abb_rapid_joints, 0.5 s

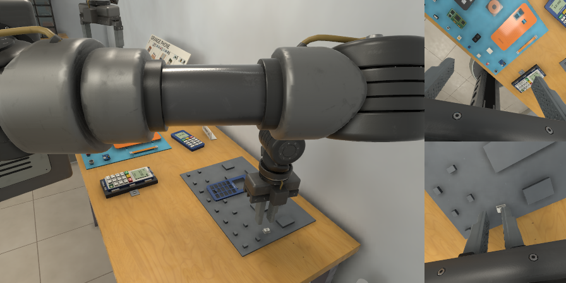R joints 98 44 -121 108 -64 -1 -94, 478 -333 898, -1 1 -100, 91 -41 -1, 19. L joints 142 40 -117 134 -69 34 -157, 381 264 1172, 0 0 -100, 39 -92 0, 110. Torso joints 775. Base. Camera 48 -606 1384, 58 64 -51, 76 -65 5
T_ROB_R: MoveAbsJ [98.4,44.2,-121.4,108.0,-63.8,-1.3,-94.1], vmax, fine, tool0;
T_ROB_R: g_MoveTo 19.2;
T_ROB_L: MoveAbsJ [142.5,39.9,-117.1,133.9,-69.2,34.2,-156.6], vmax, fine, tool0;
T_ROB_L: g_MoveTo 110.0;
Set_torso [775.3];
Set_base [0.0,0.0,0.0];

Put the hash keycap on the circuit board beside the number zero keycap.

T_ROB_R: MoveAbsJ [97.2,44.6,-121.8,105.9,-63.0,-1.9,-95.6], vmax, fine, tool0;
T_ROB_L: MoveAbsJ [142.5,39.8,-117.1,133.8,-69.2,34.2,-156.6], vmax, fine, tool0;
Set_base [0.1,0.0,0.0];
